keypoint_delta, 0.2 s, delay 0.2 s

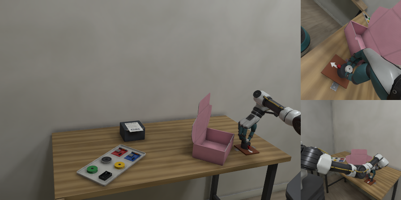R 550 653 1343, 0 100 0, -91 0 -41, 18, tips 15 30 124, 24 64 125, 6 63 125, -10 40 65, -21 39 59. Base. Camera 1510, 1 32 95, 100 -4 0

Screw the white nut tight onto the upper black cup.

R500500499488500485515501518t501515496i499493498m500492497r500500496l501500496 B500500500
